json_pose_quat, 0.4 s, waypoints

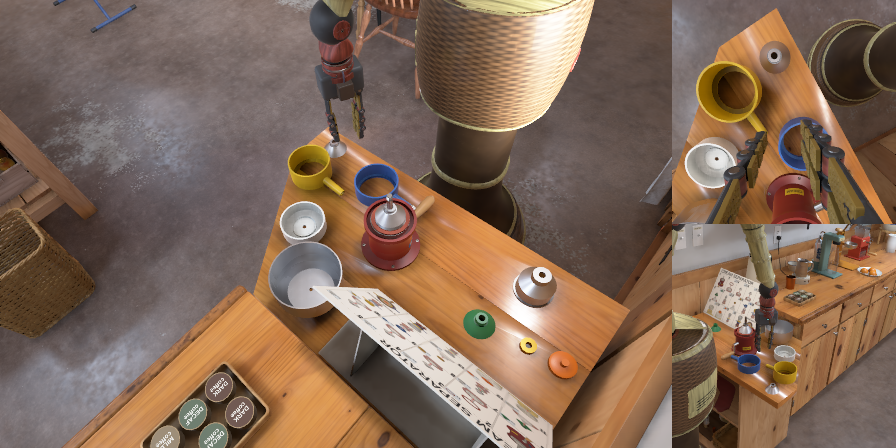R -212 -417 175, 1 0 -100, 68 73 1, 42. Base. Camera 209 -1047 921, -35 43 -83, 87 49 -11
{"arm": {"position": [-0.212, -0.417, 0.175], "rotation": [0.005, 0.364, 0.931, 0.002], "gripper": 0.042}, "base": [0.000, 0.000, 0.000]}

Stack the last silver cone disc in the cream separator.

{"arm": {"position": [-0.303, -0.342, 0.077], "rotation": [0.001, 0.410, 0.912, 0.001]}}
